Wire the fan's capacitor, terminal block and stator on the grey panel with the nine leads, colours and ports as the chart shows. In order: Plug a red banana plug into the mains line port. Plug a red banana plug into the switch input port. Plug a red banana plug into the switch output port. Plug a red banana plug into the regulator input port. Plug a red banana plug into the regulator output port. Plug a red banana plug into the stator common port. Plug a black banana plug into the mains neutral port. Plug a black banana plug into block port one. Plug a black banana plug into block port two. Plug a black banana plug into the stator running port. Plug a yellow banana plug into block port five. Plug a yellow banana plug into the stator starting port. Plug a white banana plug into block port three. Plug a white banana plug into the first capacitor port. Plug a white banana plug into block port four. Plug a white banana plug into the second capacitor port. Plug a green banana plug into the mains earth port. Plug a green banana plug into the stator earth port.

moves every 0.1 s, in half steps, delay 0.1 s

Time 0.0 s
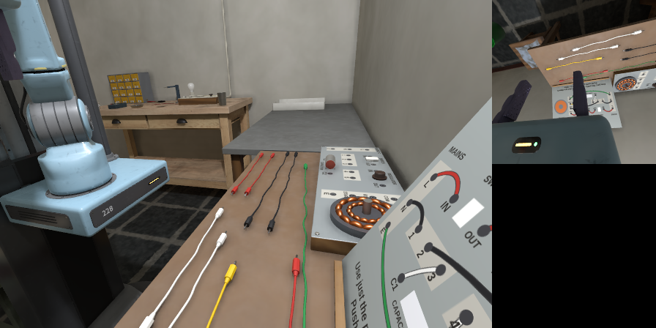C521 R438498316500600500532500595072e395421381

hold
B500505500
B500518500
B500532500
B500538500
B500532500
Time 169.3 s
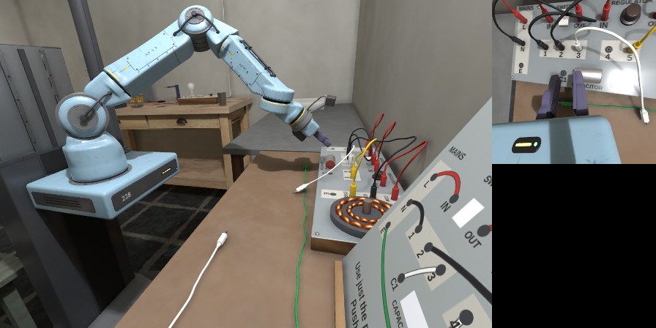C521 R555553420571570502497506400021e466465453

R459506458506482535500e504476435
R461514452503486536500e512496453
R464516449500488537500e517510468
R466518450495490539500
R467518453492492538500
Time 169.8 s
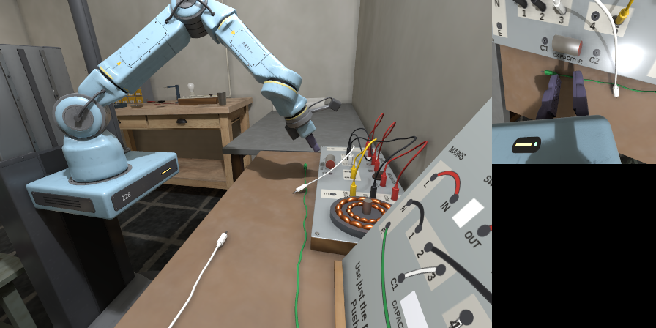C521 R544554410545588515510512401021e468460439

R471518458490492537500
R473518459490492537500
R472520461488492536500
R474520464486492535500
R477520467487492533500
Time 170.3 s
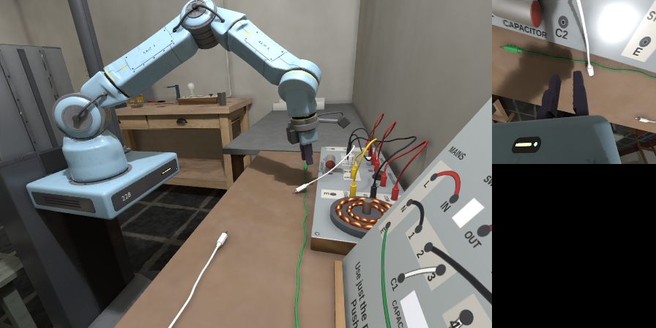C521 R536559398511599509515507401021e473468436

R481520473488492530500
R485514479491494522500
R490508487495496513500
R494504493497498507500
R499504497
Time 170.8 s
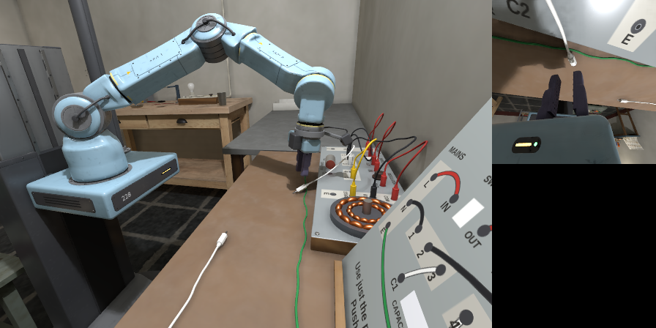C521 R531563391487599499520501402021e478476435

hold
R500500500500498500500
hold
hold
hold
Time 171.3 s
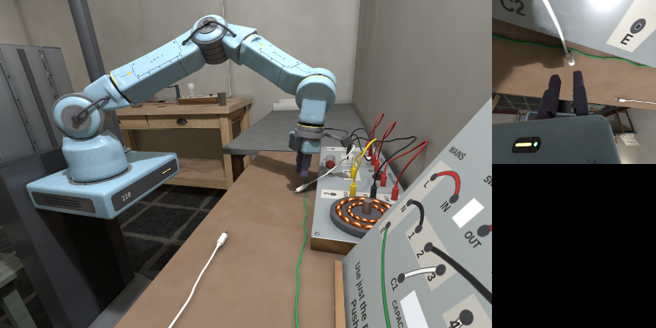C521 R531564391485599498521501402021e479477435

hold
R501516498
R501530496
R501536498
R502530501499500497500
R499530502
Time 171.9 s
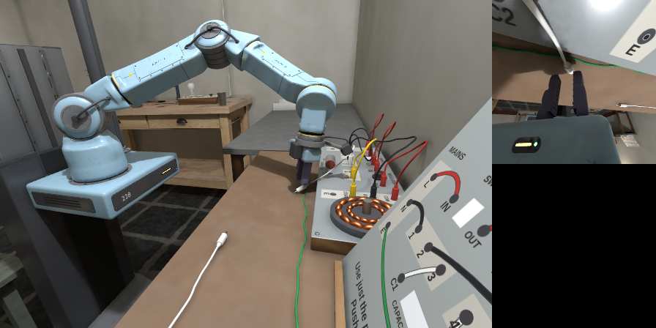C521 R531570390486599498521501402021e480480435

R499526502
R499514502
hold
R500500500
R500500500500500500479
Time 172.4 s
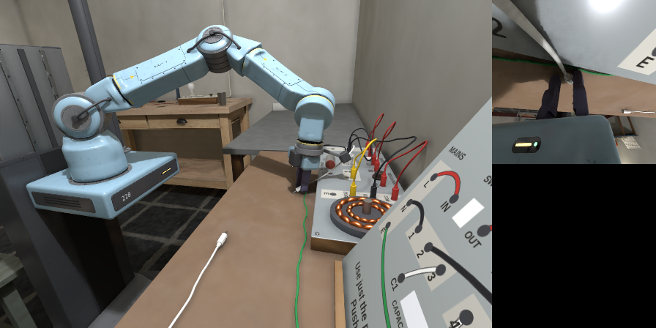C521 R531574391486599498521500402021e481483435

hold
R500502500
hold
hold
hold
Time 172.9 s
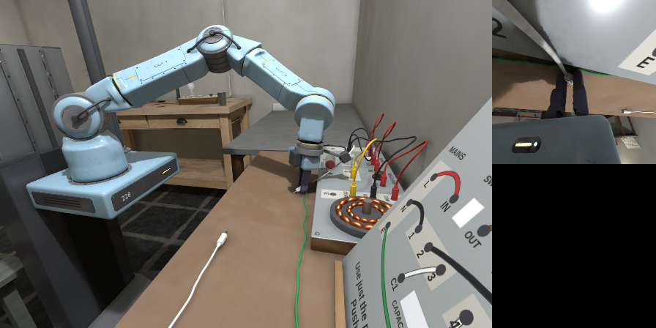C521 R531574391486599498521501402011e481483435

hold
hold
R502478501501502496500
R505454504505502493500
R509452514509502482500
R515464521513504473500
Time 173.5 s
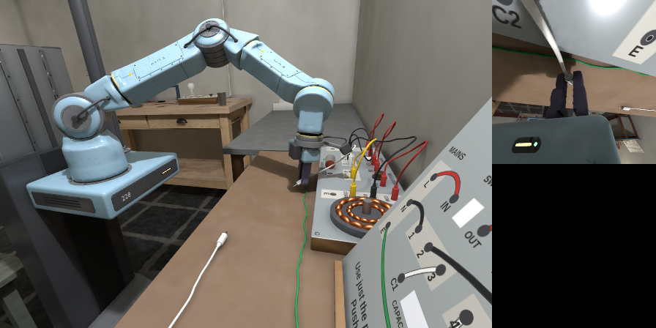C521 R532568391490600500520502402011e480479435

R518472526517504468500
R518480526517504468500
R518482526515502467500
R519480527515502467500
R518478526513502467500e478464489
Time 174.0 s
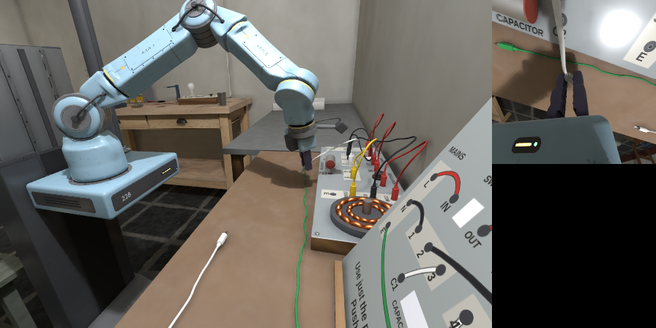C521 R536561399521597515519511402011e473466433

R519478527513502467500e478466489
R520476532512502464500e479468487
R522476532510504463500
R523476535508504464500
R524478537505504465500
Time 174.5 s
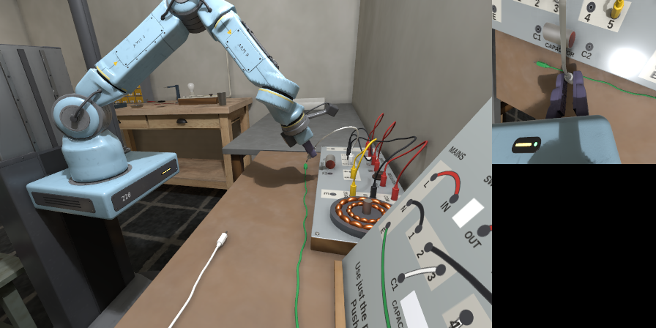C521 R542555407551582524520516403011e468457430

R527480541501506464500
R529482546497510464500
R530486549494516467500
R530490549490520470500
R537496549489522474500
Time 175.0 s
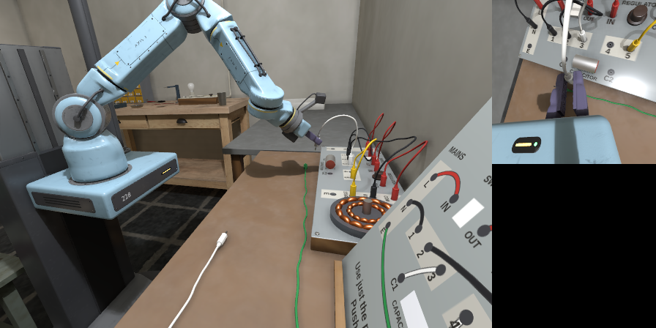C521 R550550419577562516514508401011e465456438

R542506545489524478500
R546526531493518486500
R548542515497508492500
R533540503
R513526501
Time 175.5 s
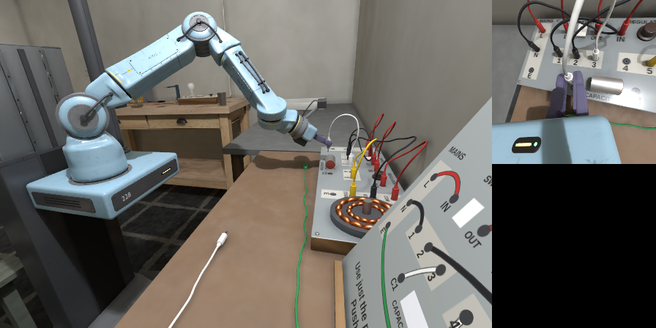C521 R561557427586552500500500400011e468470457

R502512501
R503508499
hold
R500502500
hold
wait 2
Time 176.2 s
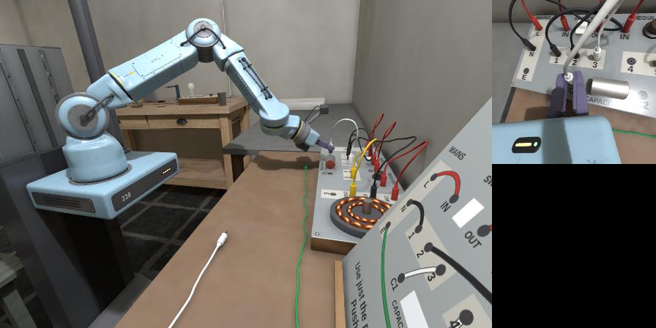C521 R562559427586551500500500400011e470475458

R500508500499500502500
R502514501497500503500
R502516501
R500512500
R500512500
R500514500
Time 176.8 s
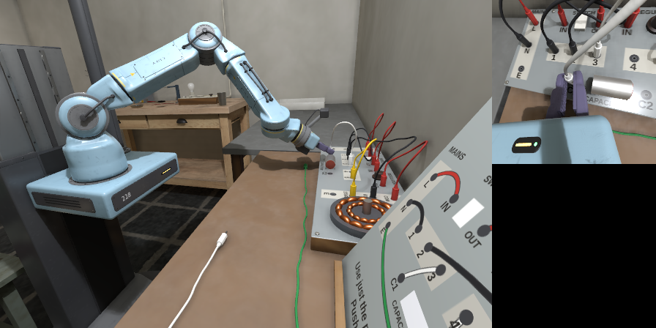C521 R562562427585552499500499400011e470477459

R500512500
hold
hold
R502512501
R502520501
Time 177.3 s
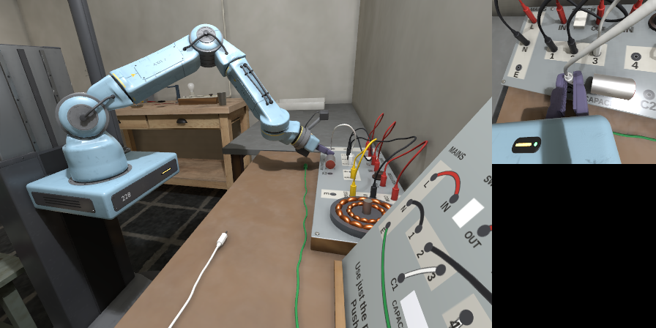C521 R562564427585552500500499400011e471478459

R502524501
R502528501
hold
R500522500
hold
hold
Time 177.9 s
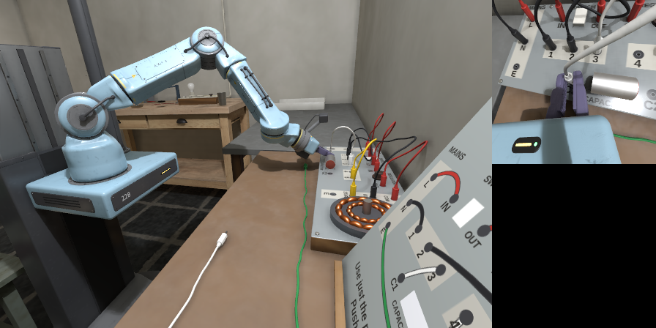C521 R562565427586551500500499400011e472480459

R502512501
R500506500
R500500500
R500498500
hold
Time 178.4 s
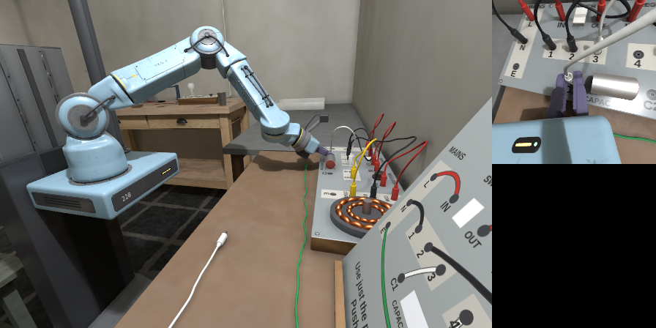C521 R562565427585552500500499400011e471480459

hold
R500498500500500500510
hold
hold
R499500502
R489492500
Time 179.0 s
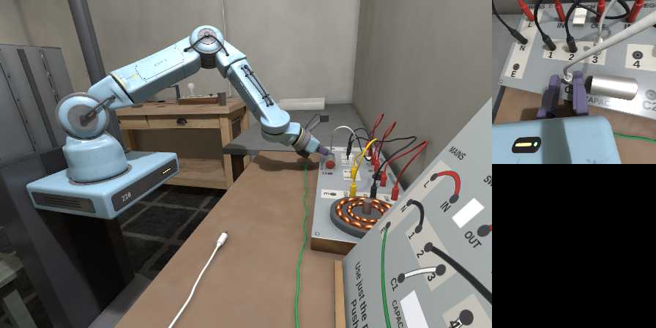C521 R562565427585552500500499400021e471479459

R470480499502502501500
R456466498506510502500
R451460498511520504500
R449458497516528504500
R448460495519532507500
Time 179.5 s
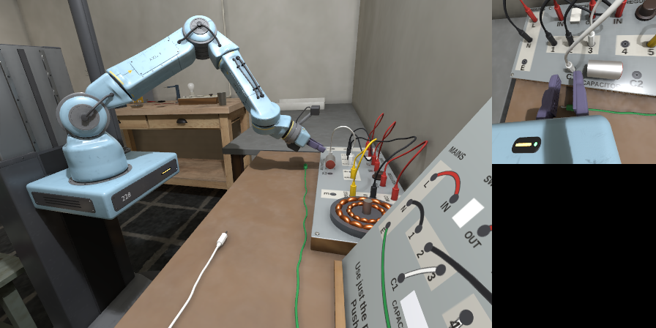C521 R554558427584554496493503400021e466470461

R449466486518532509500
R451476476518534509500
R452486464517534511500
R454496454517532511500
R456504444518532514500
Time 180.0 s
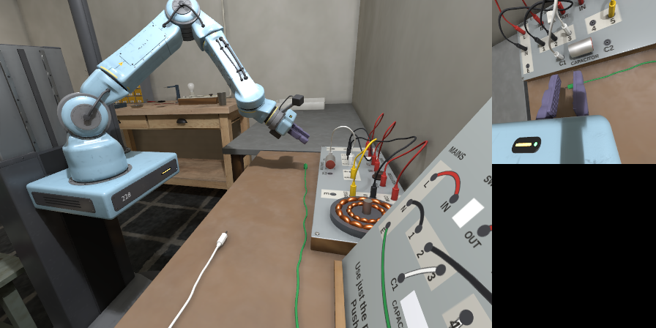C521 R540550421576562480462518409021e456457460

R456508442518532514500
R457508440518530514500
R455508439519528516500
R455508439519528516500
R455508441521528517500
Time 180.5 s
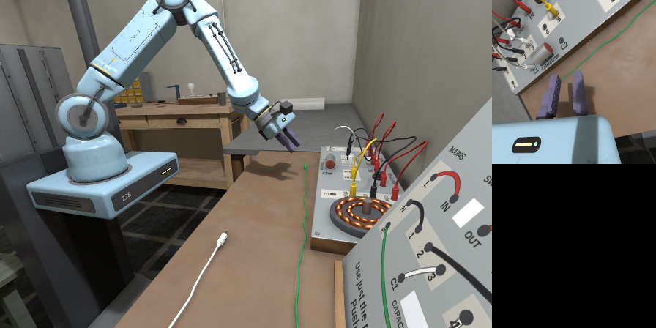C521 R528552405560575473435525428021e455448446

R454508443523526518500
R455508441524526516500
R458508444524524516500
R459508447524522516500
R461506448525520514500
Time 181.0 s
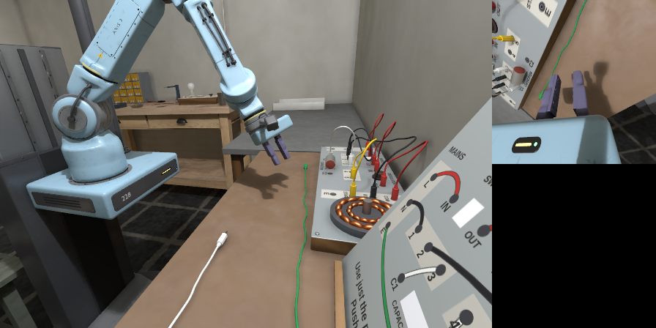C521 R516554389540589478416526453021e453441419

R460506450525520512500e474494397
R460506450525520512500
R462506455527520513500
R463506453528520511500
R460506450530520510500
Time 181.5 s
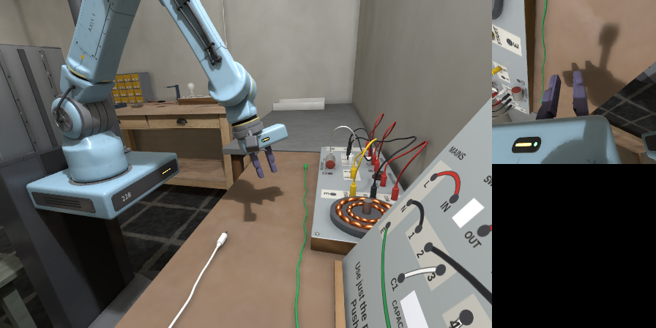C521 R505556376525597493406523477021e446439392

R460506450530520510500
R462504448530522510500
R463506453531522508500
R461506452532522506500
R462506450530522506500
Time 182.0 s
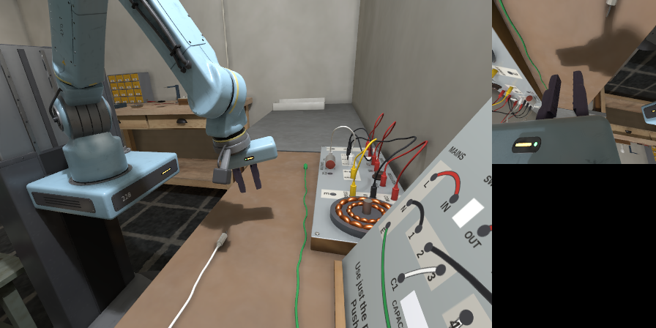C521 R494557362517597517402517502021e436444368

R465506454530522506500
R466510454530524506500
R466514454530524506500
R469518458529524503500
R474520464525522501500e477534454
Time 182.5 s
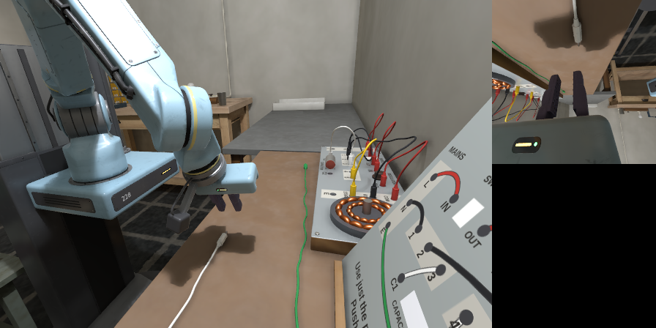C521 R484560349519589541404508528021e425452351

R476520469521518502500
R487514480514512501500
R494510489508508501500
R498504495
R498502499502502501500
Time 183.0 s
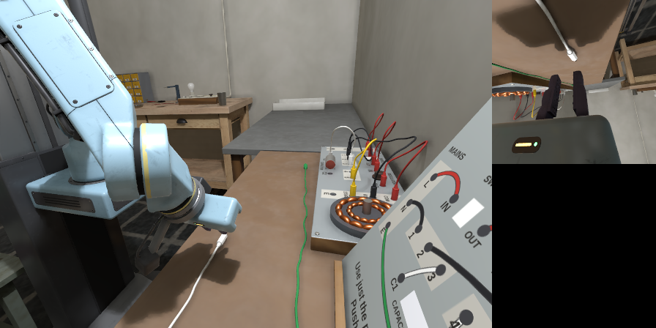C521 R479564342525582552409500542021e421459342

R498502499
hold
hold
hold
hold
R503508514500492500500
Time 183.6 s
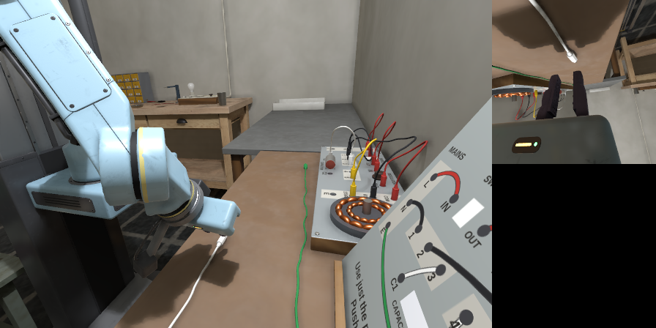C521 R479564341525581552410500543021e421460341

R505518526500484500500
R505528526500484500500
R503534519500488500500
R505536509500494500500
R504534501
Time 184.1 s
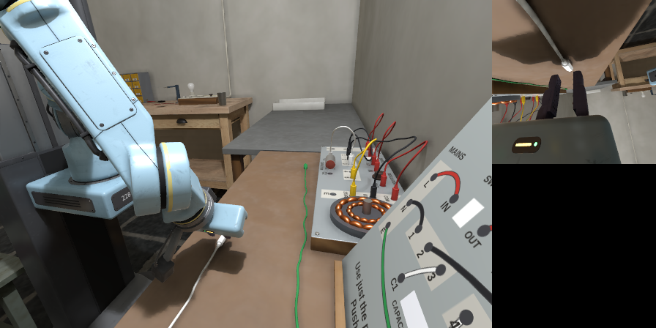C521 R480571347519581555406500533021e424463340

R500520500
hold
hold
R501500498500500500479
R500502500
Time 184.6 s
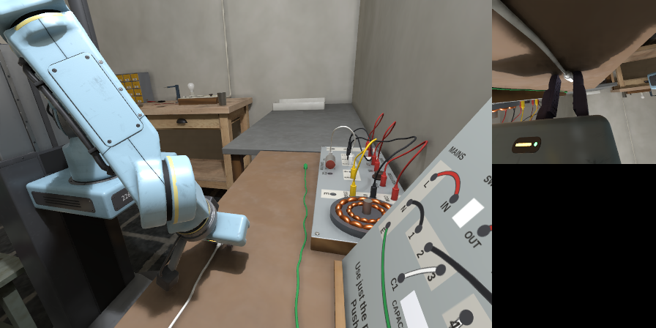C521 R480575347519581555405500533021e426467338

R500502500
hold
hold
hold
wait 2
R501476503498498499500
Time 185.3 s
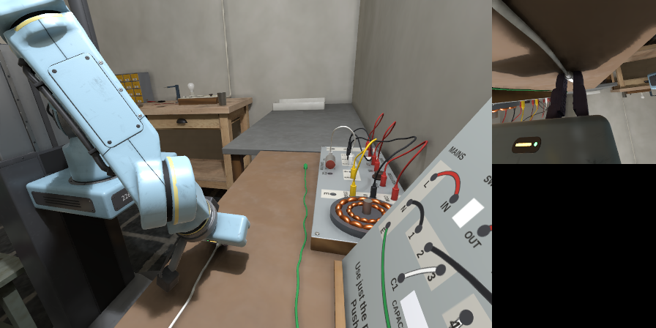C521 R481575347519581555405500533011e426467338

R504454510496496499500
R513448531491488496500
R523456550483478495500
R529462561478472496500
R532466566476472495500
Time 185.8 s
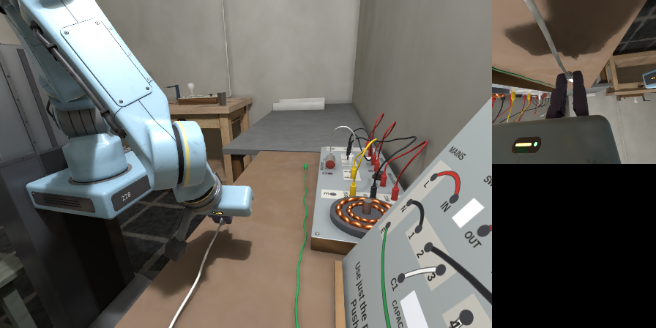C521 R483565353516585550403505524011e427458346

R532470566474474494500
R530470566474474494500
R529470561474476494500
R531468562475476492500e525460583
R532468565475476492500
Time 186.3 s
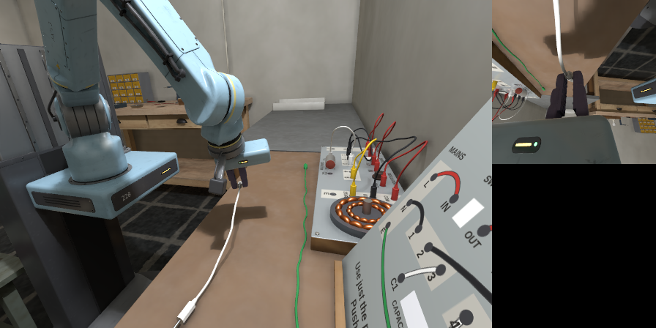C521 R492556370511594532401512496011e434445365

R532468565473476492500
R535468563471476491500
R533468563474478490500
R533468563475478488500
R533466563473478487500
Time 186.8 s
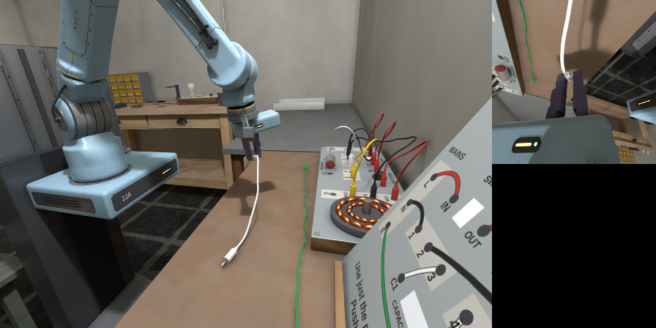C521 R501548388514598511406517470011e439436388

R535466563473478487500
R535470559475480486500
R539472554476478484500
R539478548474478483500
R545482539474478483500
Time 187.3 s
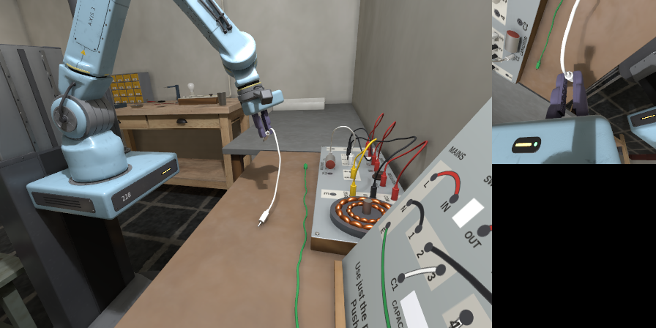C521 R510539405527596491417519447011e439431409

R548486532477478482500
R550494520479478483500
R552500514479476483500
R556506505480476481500
R559510498480476479500
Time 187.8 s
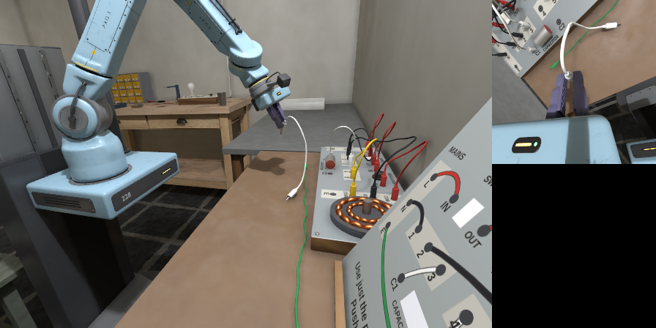C521 R523536413545587479434517427011e442433426

R562518490480476481500
R562520484480476481500e547564594
R567524477481474482500e552576585
R569524473482472480500e556584570
R567526473481472482500
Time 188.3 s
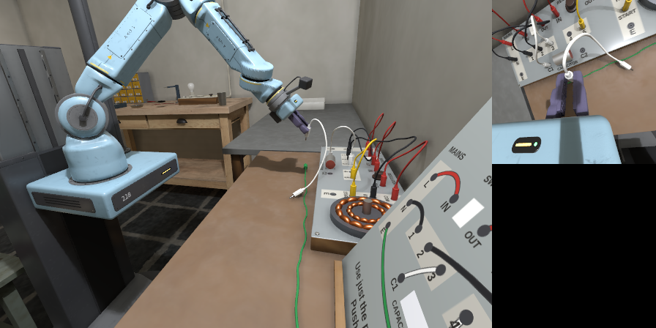C521 R540541410565573478456512411011e454448448

R565526472481474482500
R569534472483474483500
R571540472484476485500
R565548476489484489500
R554552483
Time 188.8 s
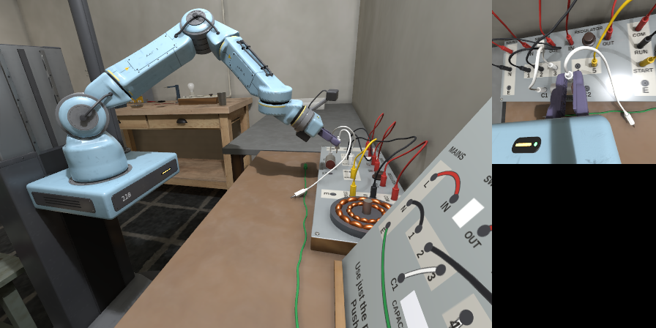C521 R559549404580559486481502402011e469471455

R530542488
R512528492500500500500
R503516497
R501508498
hold
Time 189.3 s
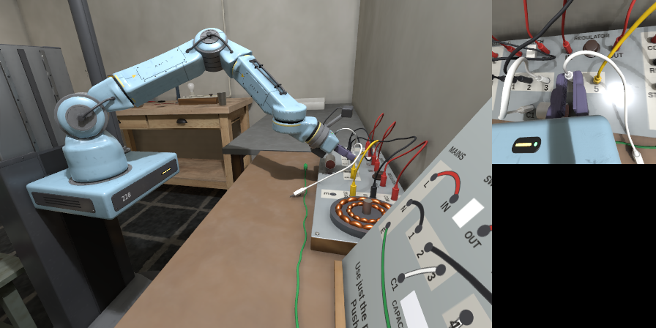C521 R567559402581557487484500401011e476482452

R499502497
R500502500
hold
hold
hold
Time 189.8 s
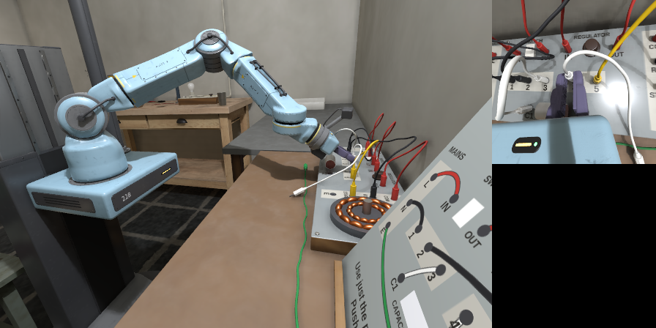C521 R567559401581557487484500401011e476483452

R500506500
R500510500499500502500
R500512500
R500512500
R500514500
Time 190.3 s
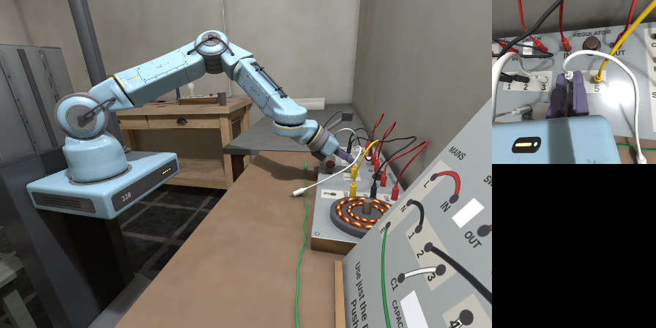C521 R567561401581557487484500401011e476484452

R500514500
hold
hold
hold
hold
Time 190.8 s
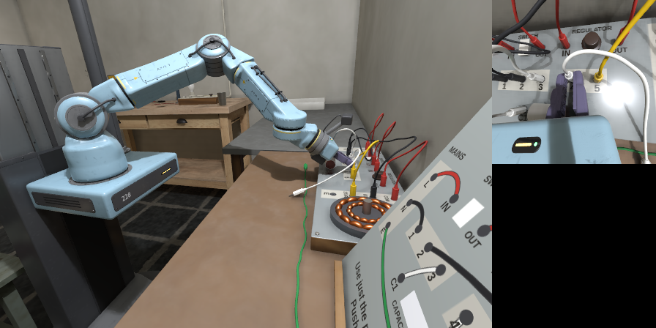C521 R567563401581557487484500401011e477486453

hold
R500512500
R500520500
R502524501
R502528501
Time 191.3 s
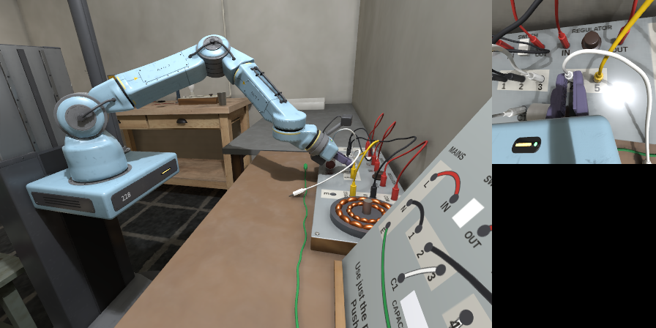C521 R567564401582556487484500401011e477487453

R502522501
hold
hold
hold
R500512500
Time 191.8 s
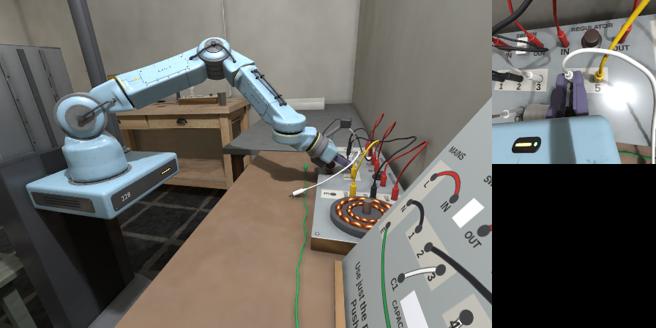C521 R567565401582556487484500401011e478488453

R500504500
R500500500
R500498500
hold
hold
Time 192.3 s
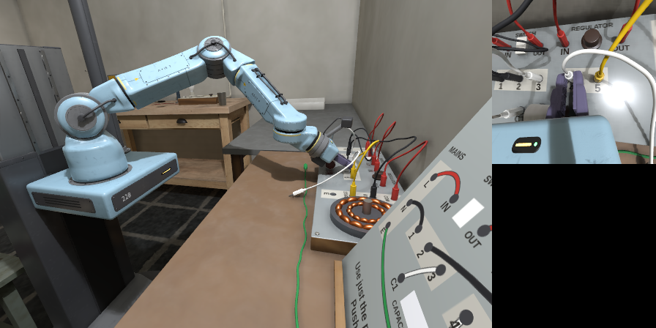C521 R567565401581557487484500401011e477487453

R500498500500500500510
hold
hold
hold
R490492503502500501500
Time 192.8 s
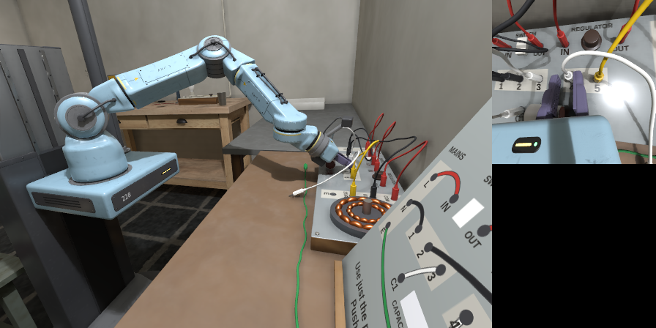C521 R567564401581557487484500401021e477487453

R471480503502498501500
R457468506505494504500
R451462511513488511500
R448460512519484518500
R444460510521482523500
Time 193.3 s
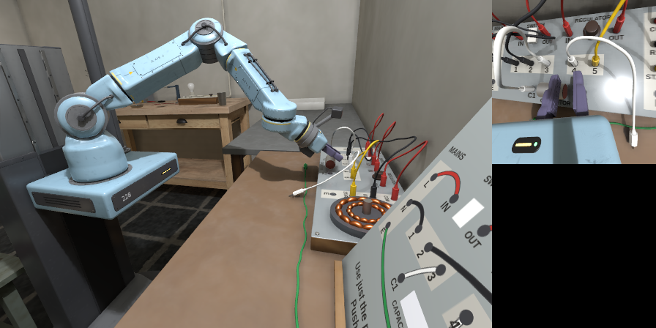C521 R558557403578562496490506401021e473476451

R447472503519486529500
R452488492515492532500
R457502483512496535500
R462512476507498537500e501492470
R467518470504498538500e510510485
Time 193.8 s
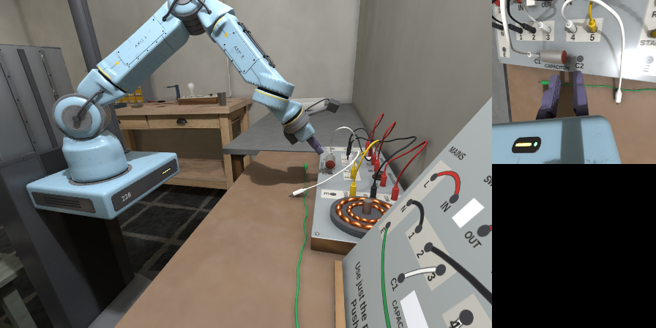C521 R544553402557581512495518402021e467458435

R468522468502500538500
R470522467498502538500
R471520469495502539500
R472520474496500537500
R472518472494500536500
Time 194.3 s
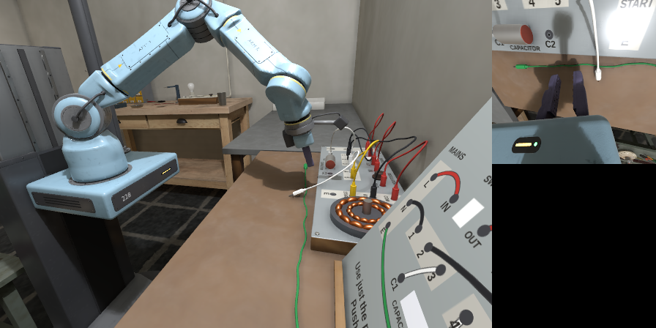C521 R536558393525596511489514402021e471463433

R474516473494500536500
R475516475494500536500
R477514476493500534500
R480512479494498530500
R484510485495498524500
